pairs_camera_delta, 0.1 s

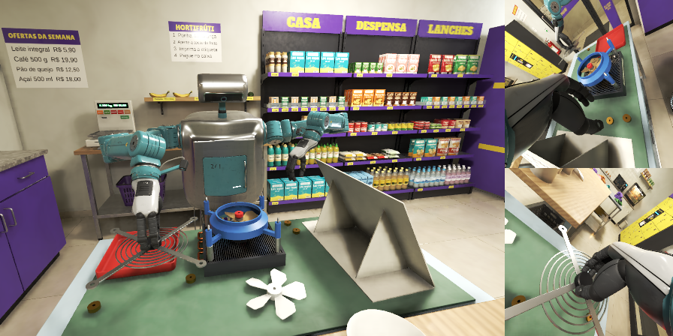R -228 164 587, 0 96 29, 15 29 -95, 29, tips 15 22 125, 23 65 125, 6 67 126. L 166 28 946, 1 96 28, 68 -21 70, 42, tips 15 -18 124, 24 -75 125, 7 -75 125. Base. Camera 1291, -1 -96 -28

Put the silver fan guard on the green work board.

R: position x=-15 y=+45 z=-7 rotation rx=-0.5 ry=-0.9 rz=-0.4 grip=-14 thumb thumb_x=+2 thumb_y=+28 thumb_z=-8 index index_x=-2 index_y=-12 index_z=-3 middle middle_x=+0 middle_y=-14 middle_z=-5 | L: position x=+0 y=+0 z=+0 grip=+1 thumb thumb_x=+0 thumb_y=+0 thumb_z=+0 index index_x=+0 index_y=+0 index_z=+0 middle middle_x=+0 middle_y=+0 middle_z=+0 | base forward=+0 left=+0 turn_left=+0.0
